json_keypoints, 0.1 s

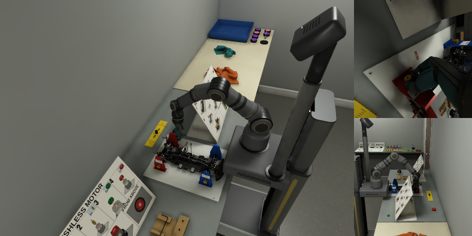R 493 62 49, 48 43 -76, -85 0 -53, 4, tips 12 27 104, 13 52 104, 6 36 58. Base. Camera 68 870 1066, 32 -66 -68, -92 -39 -6
{"arm": {"points": [435.1, 10.6, 140.9, 503.1, 62.4, 55.7, 482.7, 62.4, 42.9], "thumb": [12.1, 27.4, 103.8], "index": [12.9, 52.1, 104.3], "middle": [5.6, 36.1, 57.9]}, "base": [0.0, 0.0, 0.000]}

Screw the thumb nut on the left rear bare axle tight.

{"arm": {"points": [471.6, 9.2, 155.4, 503.5, 60.8, 51.3, 483.9, 60.8, 47.2], "thumb": [14.6, 48.7, 95.1], "index": [16.2, 34.2, 96.6], "middle": [5.6, 36.5, 55.8]}, "base": [-0.1, 0.2, 0.000]}
